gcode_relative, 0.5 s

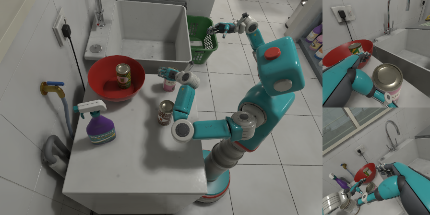R 376 -86 1134, -6 99 -13, 99 4 -12, 63, tips 10 -8 81, 14 69 82, 3 70 83, -8 70 80, -19 69 68. L 431 107 981, 38 -57 -73, -86 -50 -6, 63, tips 10 24 70, 14 -88 70, 3 -88 71, -9 -88 68, -20 -83 55. Camera 68 644 1676, 32 -44 -84, -71 -69 10

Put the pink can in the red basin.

T2 G91 G1 X11.1 Y-15.9 Z-20.5
